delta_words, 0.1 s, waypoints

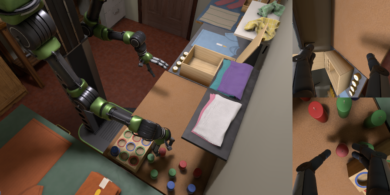R 86 1017 400, 10 98 -19, -87 0 -48, 52, tips 0 -35 145, 12 34 146, -12 34 146. L 76 908 868, 72 55 -43, -47 84 28, 126, tips 0 75 145, 12 -75 147, -12 -74 147. Base. Camera 1909, 0 81 59, 100 1 0

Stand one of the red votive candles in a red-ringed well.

R down 7 away 2 tipaway 0 open 1t500500500i500500500m500500500 L left 1 up 1 tipright 1t500500500i500500500m500500499 B500500500
